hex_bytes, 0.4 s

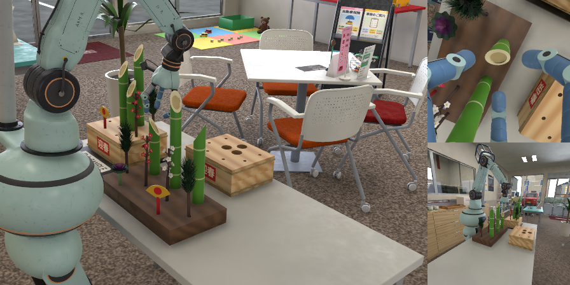R -163 583 1626, -28 96 6, 81 20 56, 56, tips 0 -36 146, 31 18 147, -31 18 147. Base. Camera 862, 1 39 92, 100 -4 0

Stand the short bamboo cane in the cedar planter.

7E080193B800800800ABA8008437FB7D07E47F78317E47F7800800800
